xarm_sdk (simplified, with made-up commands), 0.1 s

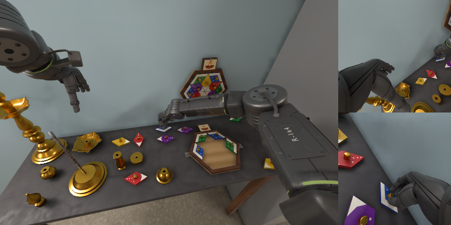R 642 -114 29, 0 0 -100, 94 34 0, 11, tips 13 29 104, 20 53 105, 5 53 105, -8 34 55, -18 33 49. L 503 139 342, 0 -1 -100, -100 1 0, 81, tips 13 10 103, 18 -89 104, 3 -90 105, -11 -90 102, -24 -88 86. Base. Camera 143 -25 553, 74 -18 -65, -23 -97 0
right.set_servo_cartesian([641.5, -113.7, 28.9, -180.0, 0.3, 109.7])
right.set_gripper_position(121)
right.move_thumb(12.9, 28.7, 104.0)
right.move_index(19.6, 52.6, 104.7)
right.move_middle(5.1, 52.7, 104.8)
right.move_ring(-8.2, 33.7, 54.6)
right.move_little(-17.8, 32.8, 49.1)
left.set_servo_cartesian([503.2, 139.1, 342.1, -179.9, -0.4, -90.6])
left.set_gripper_position(850)
left.move_thumb(12.6, 10.3, 103.3)
left.move_index(17.7, -89.1, 104.2)
left.move_middle(3.4, -89.6, 105.2)
left.move_ring(-10.5, -90.1, 102.1)
left.move_little(-23.7, -87.9, 85.7)
base.move(0.0, 0.0, 0.0)

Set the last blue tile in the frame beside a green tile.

right.set_servo_cartesian([641.6, -114.2, 22.6, -180.0, 0.1, 109.7])
right.set_gripper_position(62)
right.move_thumb(12.8, 31.0, 104.4)
right.move_index(19.5, 50.3, 105.2)
right.move_middle(5.2, 49.6, 105.2)
right.move_ring(-8.2, 33.5, 56.1)
right.move_little(-17.3, 32.8, 49.6)
left.set_servo_cartesian([503.2, 139.3, 342.0, -179.9, -0.4, -90.6])
base.move(0.1, 0.0, 0.0)
